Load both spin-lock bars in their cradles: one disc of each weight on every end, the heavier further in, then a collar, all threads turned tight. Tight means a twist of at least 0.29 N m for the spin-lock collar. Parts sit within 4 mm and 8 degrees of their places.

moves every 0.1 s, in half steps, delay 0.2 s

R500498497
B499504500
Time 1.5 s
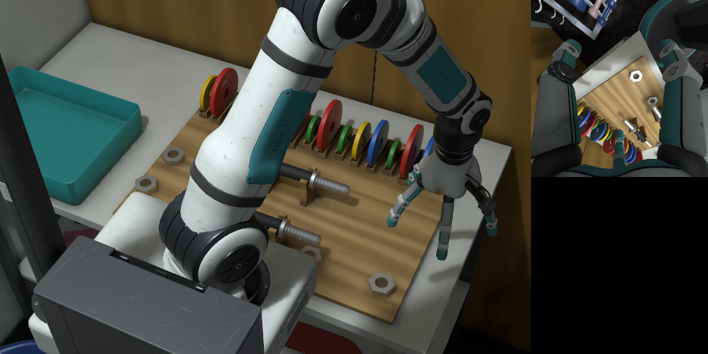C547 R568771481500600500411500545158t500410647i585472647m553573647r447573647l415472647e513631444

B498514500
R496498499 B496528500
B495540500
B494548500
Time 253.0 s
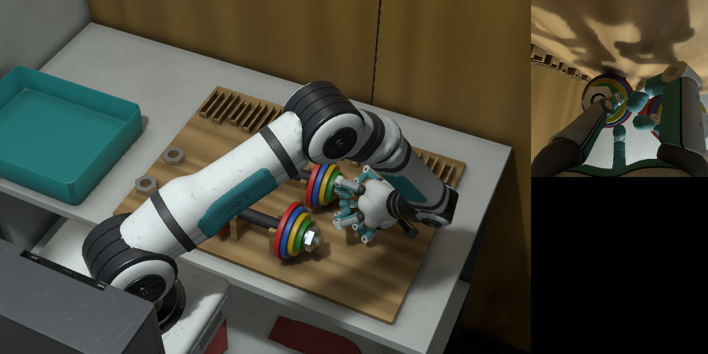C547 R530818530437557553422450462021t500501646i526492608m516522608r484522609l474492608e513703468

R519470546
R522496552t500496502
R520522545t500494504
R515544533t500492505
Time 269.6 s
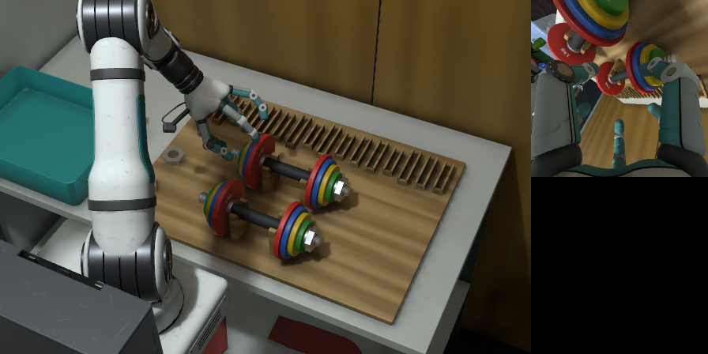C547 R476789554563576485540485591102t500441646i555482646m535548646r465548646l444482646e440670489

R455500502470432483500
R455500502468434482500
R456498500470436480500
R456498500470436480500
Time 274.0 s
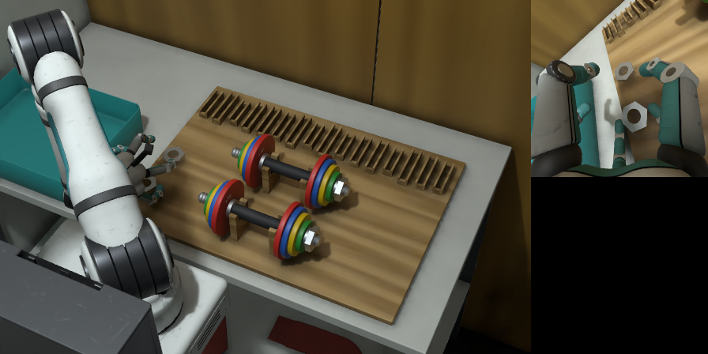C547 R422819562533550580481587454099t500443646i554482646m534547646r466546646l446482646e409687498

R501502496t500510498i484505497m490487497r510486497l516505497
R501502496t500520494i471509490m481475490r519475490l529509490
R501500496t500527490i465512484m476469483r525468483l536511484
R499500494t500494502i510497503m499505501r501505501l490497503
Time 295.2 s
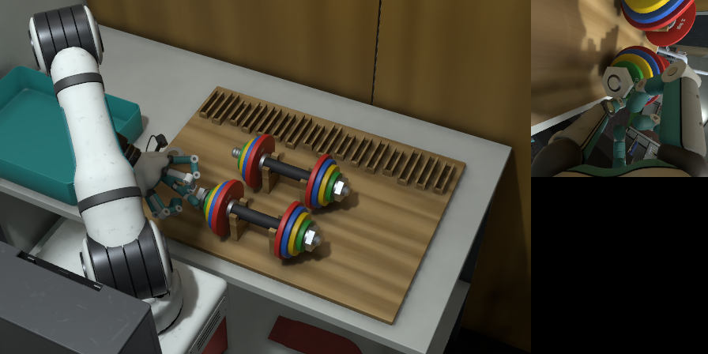C547 R451815529579558479516447416024t500506643i526492608m516522608r484522608l475492608e416687500

R479464506t500492504
R493422528t500499500
R525430554t500502499
R551464567t500503498
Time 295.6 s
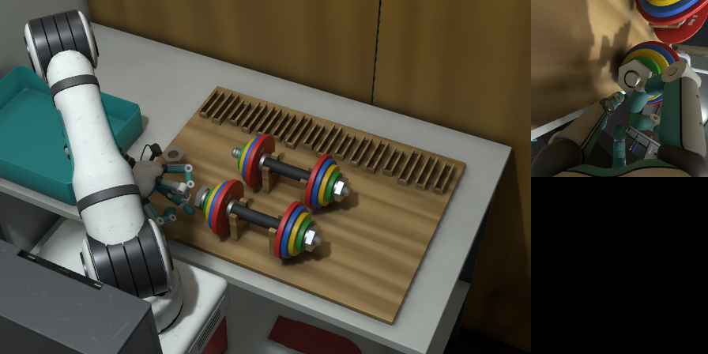C547 R447817529579558479516447417022t500497648i526492608m516522608r484522608l475492608e414688500

R547498538t500502499
R525518495
R502514463
R485506452
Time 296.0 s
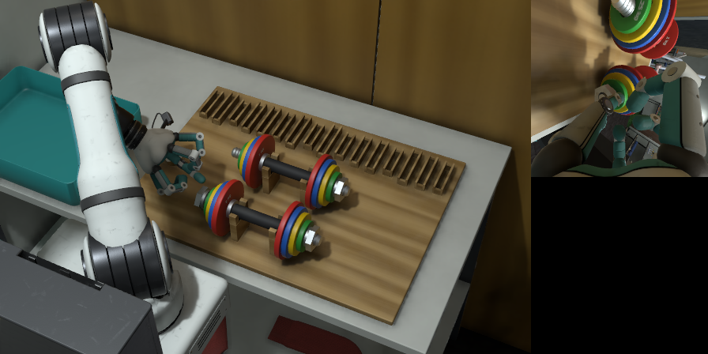C547 R454807540578558478516448416021t500499647i526492608m516522608r484522608l475492608e421685500

R480518448
R484532456
R493544474t500494503
R496548486t500493504
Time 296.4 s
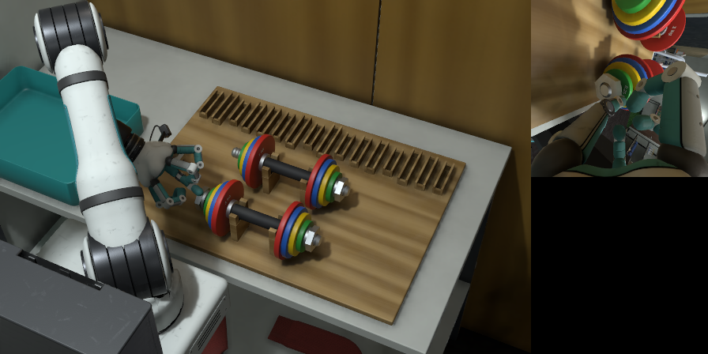C547 R453810533579558479516448416023t500505644i526492608m516522608r484522608l475492608e418684499

R488538490t500491505
R476514491t500490506
R479464506t500492504
R493422528t500500501
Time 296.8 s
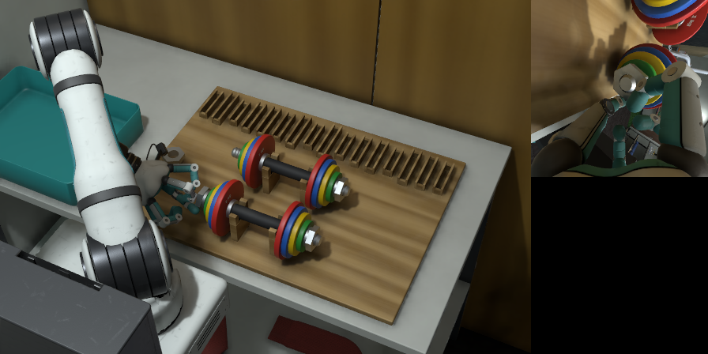C547 R450819528579558479516447417022t500502645i526492608m516522608r484522608l475492608e415690502

R525430554t500503498
R551464567
R547498538
R525518495
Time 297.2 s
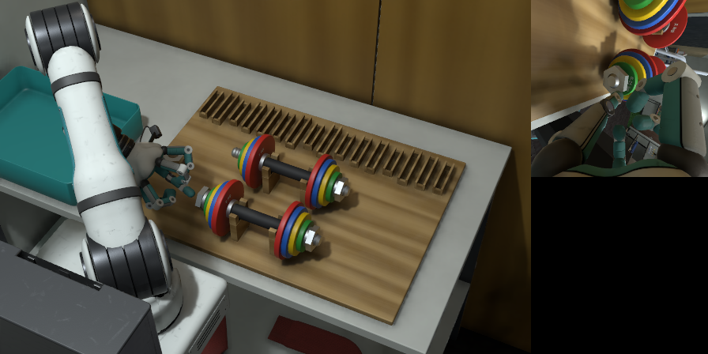C547 R448809532578558479516448416022t500497649i526492608m516522608r484522608l475492608e417684498

R501514464
R485506452
R480518448t500501500
R484532456t500498502
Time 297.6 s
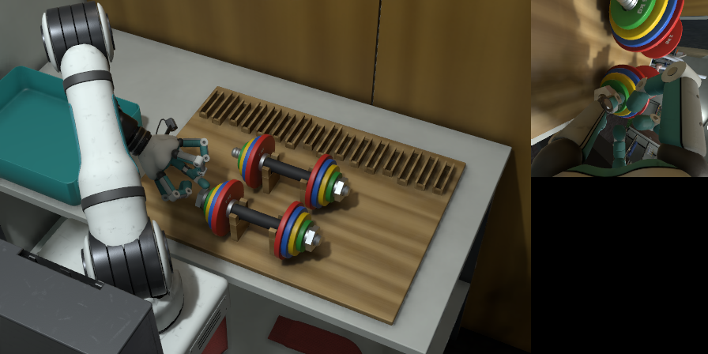C547 R456809537579558479516448416020t500500646i526492608m516522608r484522608l475492608e421685500

R491542472t500496503
R496548486t500493504
R488538490
R476514491t500491505
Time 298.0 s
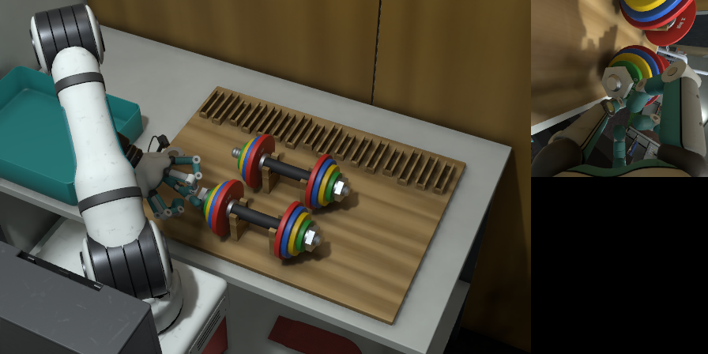C547 R452815529579558479516447417024t500507643i526492608m516522608r484522608l475492608e417687500

R481464505t500492504
R493422528t500499501
R525430554t500502499
R550464569
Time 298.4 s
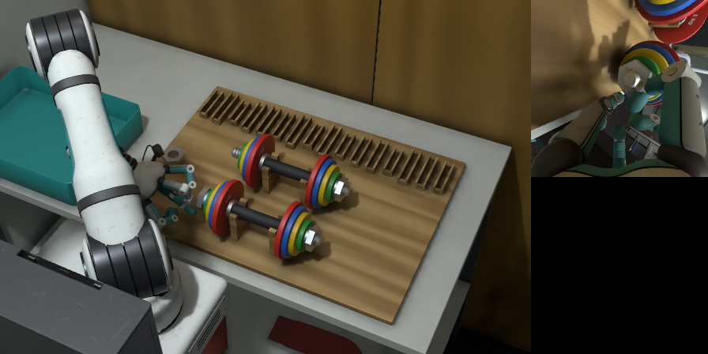C547 R448819528579558479516447417021t500499647i526492608m516522608r484522608l475492608e414688500

R545498539t500502499
R525518495
R502514463
R485506452
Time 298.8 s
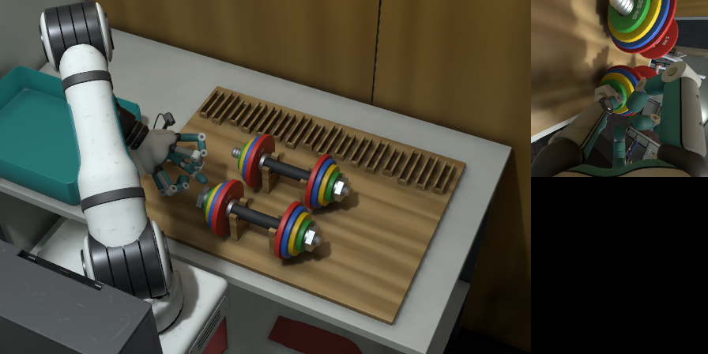C547 R455807540578558478516448416020t500499647i526492608m516522608r484522608l475492608e421685500

R480518448
R484532456
R491544472
R496548486t500494503
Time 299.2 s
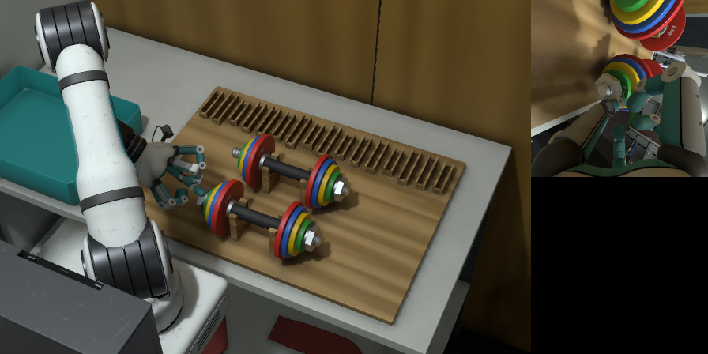C547 R454810533579558479516448416023t500505644i526492608m516522608r484522608l475492608e419684499

R488538490t500493504
R476518491t500491505
R475482495t500493504
R482450503t500499500
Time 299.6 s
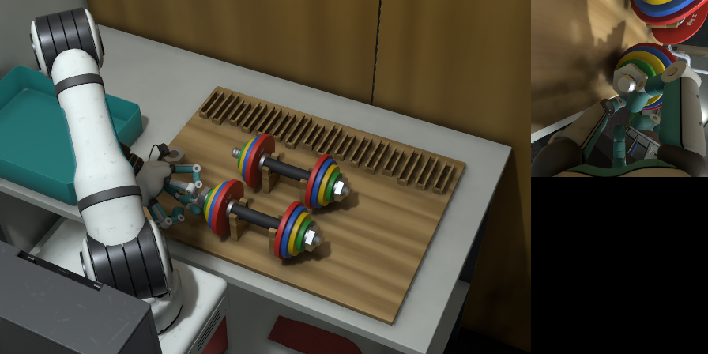C547 R451819528579558479516447417022t500503645i526492608m516522608r484522608l475492608e415690502

R498438512t500502499
R513444516
R516466508
R514488499
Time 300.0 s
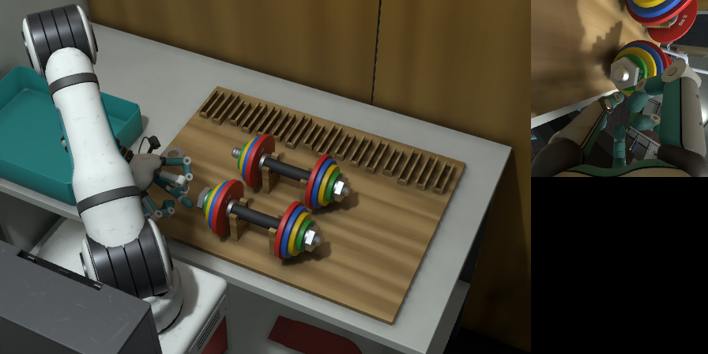C547 R448812529579558479516448416021t500498647i526492608m516522608r484522608l475492608e415684498

hold
hold
hold
R522494536
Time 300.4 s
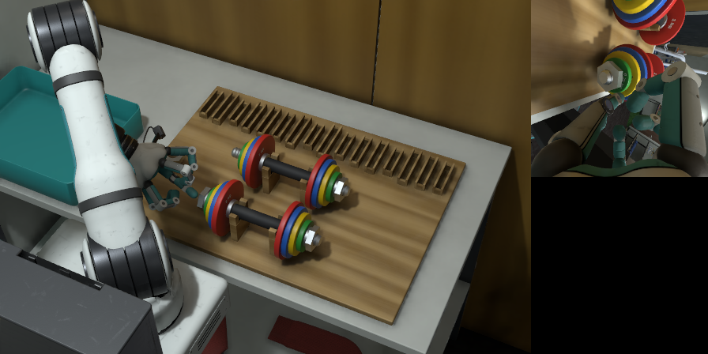C547 R450807530578558479516447416020t500500647i526492608m516522608r484522608l475492608e417682497

R541494567
R537506540500500500500
R522518495
R502512466
